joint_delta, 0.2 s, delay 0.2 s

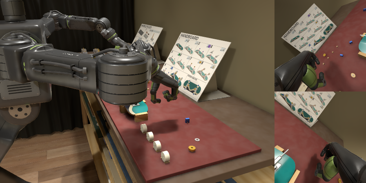R joints 90 54 -92 122 53 -75 73, 476 -180 90, 0 0 -100, 100 1 0, 13, tips 17 28 106, 18 67 108, 6 44 74, -10 40 66, -21 39 60. L joints 121 74 -120 115 82 -51 25, 470 304 131, 0 0 -100, -94 33 0, 16, tips 17 -25 106, 17 -69 108, 6 -43 74, -10 -40 66, -21 -39 60. Torso joints 402. Base. Camera 136 -851 425, 31 88 -36, 94 -34 -1

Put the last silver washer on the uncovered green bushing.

R483617498410544621326501t501500500i500500500m500500499r500500500l499500499 L500499500500500500500499t500500500i500500500m500500499l500500500 B500500500
